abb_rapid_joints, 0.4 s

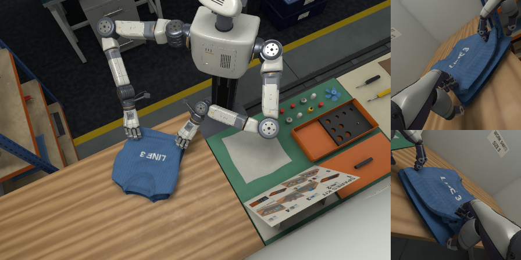R joints 83 85 -113 118 50 -17 29, 480 -332 859, 19 9 -98, 87 44 21, 53, tips 15 10 124, 21 78 126, 4 78 126, -13 79 121, -28 81 109. L joints 66 17 -96 115 15 -77 81, 459 -87 859, 19 -8 -98, -89 41 -20, 47, tips 15 -16 124, 21 -78 125, 4 -78 125, -13 -79 121, -28 -81 110. Torso joints 685. Base. Camera 967 191 2201, -39 -16 -91, -29 95 -4
T_ROB_R: MoveAbsJ [83.1,85.0,-112.7,117.5,50.3,-17.4,29.3], vmax, fine, tool0;
T_ROB_R: g_MoveTo 52.6;
T_ROB_R: Set_thumb [14.8,10.3,123.6];
T_ROB_R: Set_index [20.8,77.9,125.6];
T_ROB_R: Set_middle [4.2,78.0,125.5];
T_ROB_R: Set_ring [-13.0,78.6,121.3];
T_ROB_R: Set_little [-27.8,80.6,109.2];
T_ROB_L: MoveAbsJ [65.8,16.7,-96.1,114.6,15.5,-77.4,81.0], vmax, fine, tool0;
T_ROB_L: g_MoveTo 46.7;
T_ROB_L: Set_thumb [14.6,-16.0,124.4];
T_ROB_L: Set_index [21.2,-77.6,125.2];
T_ROB_L: Set_middle [4.1,-77.7,125.3];
T_ROB_L: Set_ring [-12.5,-78.6,121.4];
T_ROB_L: Set_little [-27.7,-80.8,109.7];
Set_torso [684.7];
Set_base [0.0,0.0,0.0];

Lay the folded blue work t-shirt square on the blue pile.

T_ROB_R: MoveAbsJ [83.4,85.1,-112.9,117.5,51.9,-17.6,28.0], vmax, fine, tool0;
T_ROB_R: g_MoveTo 49.2;
T_ROB_R: Set_thumb [15.9,14.3,124.3];
T_ROB_R: Set_index [20.8,78.2,125.6];
T_ROB_R: Set_middle [4.3,78.2,125.5];
T_ROB_R: Set_ring [-12.9,79.1,121.3];
T_ROB_R: Set_little [-27.8,81.1,109.2];
T_ROB_L: MoveAbsJ [65.9,16.8,-96.1,114.7,15.5,-77.5,81.0], vmax, fine, tool0;
T_ROB_L: g_MoveTo 48.0;
T_ROB_L: Set_thumb [14.7,-15.3,124.4];
T_ROB_L: Set_index [21.1,-77.9,125.2];
T_ROB_L: Set_middle [4.2,-78.0,125.2];
T_ROB_L: Set_ring [-12.5,-79.2,121.4];
T_ROB_L: Set_little [-27.6,-81.2,109.7];
